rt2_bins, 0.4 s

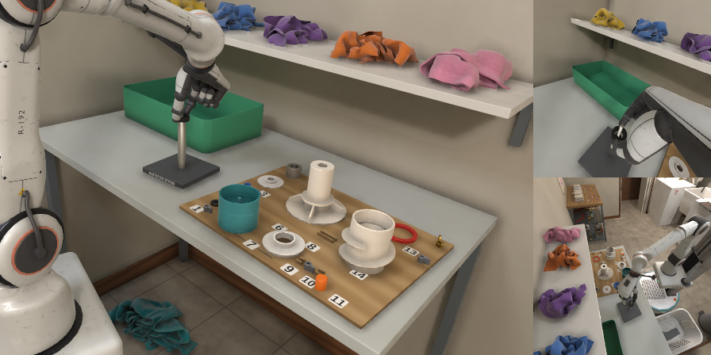R 522 376 177, -20 32 -93, 81 58 3, 18, tips 21 39 176, 21 94 178, 9 64 90, -14 61 80, -31 59 73. Base. Camera 19 -666 572, 54 71 -44, 82 -57 8

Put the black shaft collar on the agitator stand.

0 128 128 108 129 127 128 249 128 128 128 128 128 128 128 128 128 128 128 128 128 128 128 128 128 128
